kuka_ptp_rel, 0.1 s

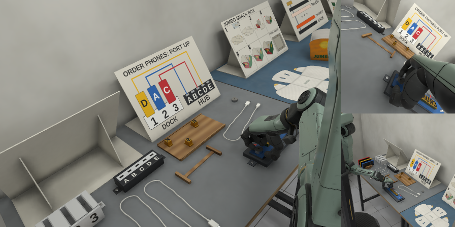R joints 81 -12 107 35 -78 -66, 259 -307 27, 3 -1 -100, 96 -29 3, 18, tips 24 32 128, 23 85 131, 8 53 89, -14 49 79. Torso joints 752. Base. Camera 115 356 660, 48 -68 -56, -86 -49 -14

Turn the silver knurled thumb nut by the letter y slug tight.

PTP_REL {A1 0.82, A2 0.93, A3 -0.83, A4 0.23, A5 -0.53, A6 -0.64}
GRIP(16.7)
